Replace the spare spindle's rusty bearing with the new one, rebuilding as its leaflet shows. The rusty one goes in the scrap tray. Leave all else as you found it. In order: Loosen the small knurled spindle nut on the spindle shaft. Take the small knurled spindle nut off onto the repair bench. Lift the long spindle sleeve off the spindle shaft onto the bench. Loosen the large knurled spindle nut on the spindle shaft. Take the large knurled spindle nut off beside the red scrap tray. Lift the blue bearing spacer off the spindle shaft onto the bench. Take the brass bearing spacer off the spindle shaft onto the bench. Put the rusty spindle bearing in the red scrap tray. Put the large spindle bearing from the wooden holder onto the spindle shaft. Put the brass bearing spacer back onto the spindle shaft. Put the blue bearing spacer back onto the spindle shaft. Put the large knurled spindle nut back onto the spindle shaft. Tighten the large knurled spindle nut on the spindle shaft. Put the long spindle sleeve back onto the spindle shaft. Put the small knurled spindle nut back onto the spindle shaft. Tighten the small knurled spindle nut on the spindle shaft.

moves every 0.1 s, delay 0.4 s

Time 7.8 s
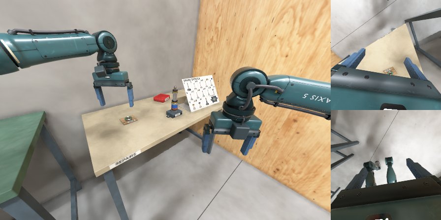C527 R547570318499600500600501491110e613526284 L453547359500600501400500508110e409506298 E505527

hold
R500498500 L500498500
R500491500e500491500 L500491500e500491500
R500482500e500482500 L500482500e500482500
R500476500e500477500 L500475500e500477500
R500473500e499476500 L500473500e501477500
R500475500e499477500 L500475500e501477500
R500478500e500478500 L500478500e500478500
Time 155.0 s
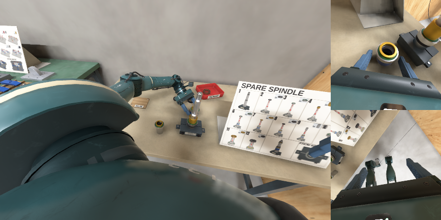C546 R592564268499600501569501427110e619520199 L545625368552557437423500436074e466568352 E546546

L500500500500500500460
L500500500500500500460
L500500500500500500460
L500500500500500500460
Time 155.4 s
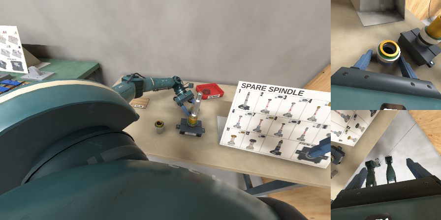C546 R593564268499600501569501427110e619520199 L545626368552557437423500436074e467568352 E546546

L500500500500500500490
L500500500500500500490
L500500500500500500490
hold
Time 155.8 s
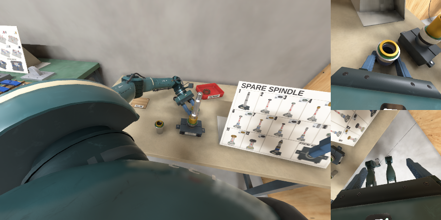C546 R593564268499600501569501427110e619520199 L545626368552557437423500436051e467568352 E546546

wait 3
L500494500
L500486500
L500472500
L500461500
L500451501
L500445500
L499442498e486475505
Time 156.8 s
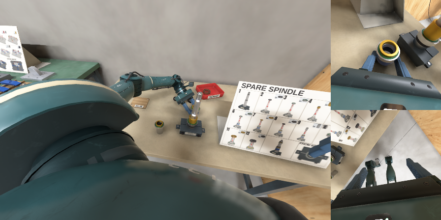C546 R592564268499600501569501427110e619520199 L545623368552558437423500436051e466567353 E546546

L499442496e488476504
L498443494e487476502
L496444490e487481501
L494445485e485482500
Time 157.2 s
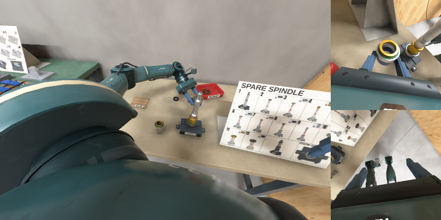C546 R592564268499600501569501427110e619520199 L545602368552558437423500436051e460559355 E546546

L492449479e481482498
L489455469e476484496
L486465462e474492494
L485478460e474495493
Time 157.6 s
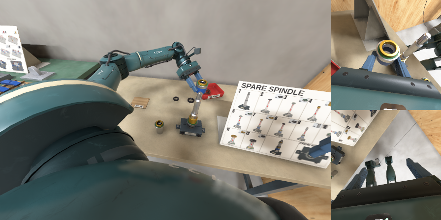C546 R592564268499600501569501427110e619520199 L544578365552558437423500436051e454549356 E546546

L486490462
L490497471
L493500482
L497501492
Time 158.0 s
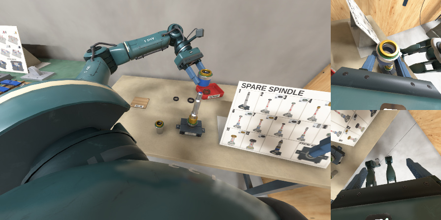C546 R592563268499600501569501427110e619520199 L539561351552558438423500436051e445544354 E546546

hold
L500500500
hold
L500501500
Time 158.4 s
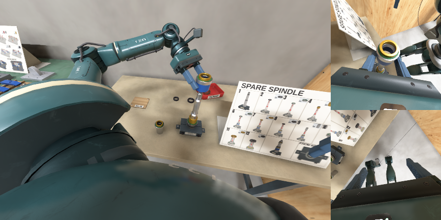C546 R592564268499600501569501427110e619520199 L535560341552558437423500436051e436543352 E546546

L500504500
L500509500
L500515500
L500519500
L499521500
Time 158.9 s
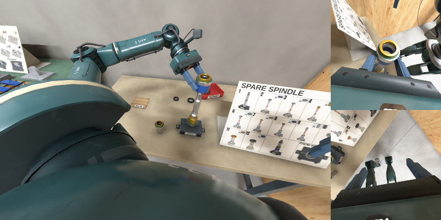C546 R593564268499600501569501427110e619520199 L535561341552558437423500436051e436543352 E546546

L500521500
L500521500
L500521500
L500521501
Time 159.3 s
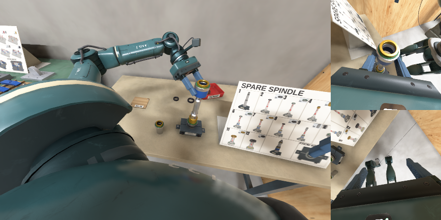C546 R593564268499600501569501427110e619520199 L535567341552558437423500436051e435544351 E546546

L500523501
L500530500
L500537499
L500539500
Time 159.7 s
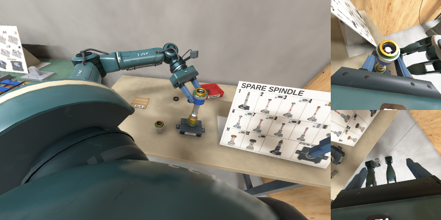C546 R592564268499600501569501427110e619520199 L535577340552558437423500436051e435546351 E546546

L500535501e504506501
L499527500
L500518500
L500512500
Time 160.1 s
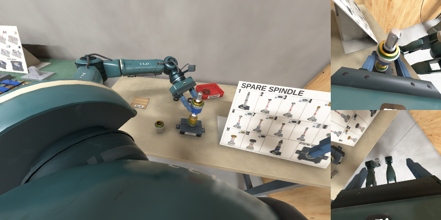C546 R593564268499600501569501427110e619520199 L535590340552557437423500436051e435550351 E546546

L500509500
hold
L500501500
hold
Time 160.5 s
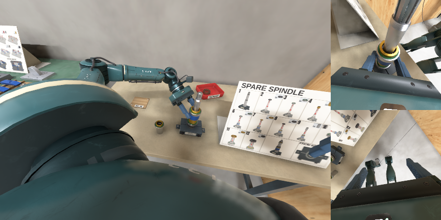C546 R593563268499600501569501427110e619520199 L535601341552558437423500436051e437552351 E546546

hold
L500503500
L500507500
L499511500
L499513500
L500511500
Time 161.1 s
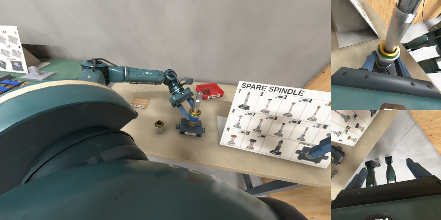C546 R592563268499600501569501427110e619520199 L535603341552558437423500436051e437553351 E546546

L501507500
L500504500
hold
hold
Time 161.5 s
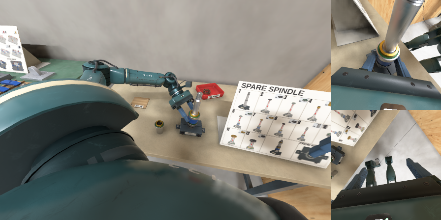C546 R592563268499600501569501427110e619520199 L535607341552557437423500436051e438555351 E546546

L499503500500500500518
hold
hold
hold
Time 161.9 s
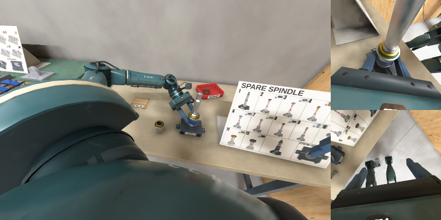C546 R593563268499600501569501427110e619520199 L535608341552557437423500436051e438555351 E546546

L500499501501500500500
L496499506501499501500
L492498514502496502500
L489498528504492504500
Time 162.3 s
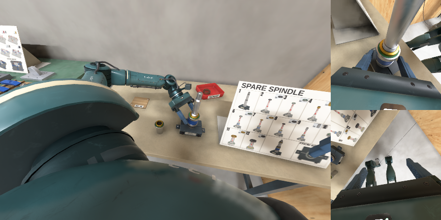C546 R592563268499600501569501427110e619520199 L535609341552557437423500436069e438556351 E546546

L489499540506489506500
L495503548506487507500
L502506552506486507500
L509508552506486507500
